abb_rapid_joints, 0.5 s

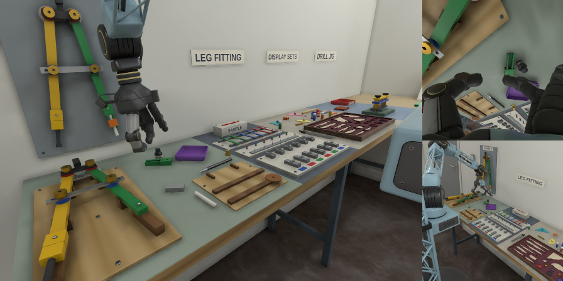R joints -56 55 -48 92 42 58 37, 703 284 85, -6 -8 -99, 74 -68 1, 39, tips 0 -32 158, 30 125 157, 0 30 160, -30 125 157. Torso joints 491. Camera 134 533 297, 71 -62 -33, -67 -74 -4
MoveAbsJ [-56.3,54.6,-48.4,92.3,41.5,58.4,37.4], vmax, fine, tool0;
g_MoveTo 38.5;
Set_thumb [0.0,-32.1,157.5];
Set_index [30.3,124.9,156.8];
Set_middle [0.0,29.7,160.3];
Set_ring [-30.3,124.5,157.2];
Set_torso [490.9];

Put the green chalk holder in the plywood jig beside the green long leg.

MoveAbsJ [-51.2,48.6,-39.1,96.2,32.6,48.6,-0.7], vmax, fine, tool0;
g_MoveTo 39.4;
Set_thumb [0.0,-32.5,158.0];
Set_index [30.3,124.6,156.9];
Set_middle [0.0,29.9,160.2];
Set_ring [-30.3,124.9,157.0];
